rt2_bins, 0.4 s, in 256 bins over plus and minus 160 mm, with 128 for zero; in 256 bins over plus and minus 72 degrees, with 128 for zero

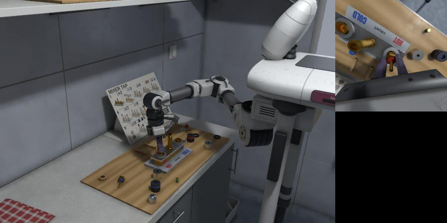R 622 81 101, -11 -11 -99, -70 72 0, 25. Base. Camera -73 1123 801, 50 -78 -39, -84 -55 3

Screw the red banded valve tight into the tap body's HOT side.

0 128 128 126 133 124 128 255 128 128 128
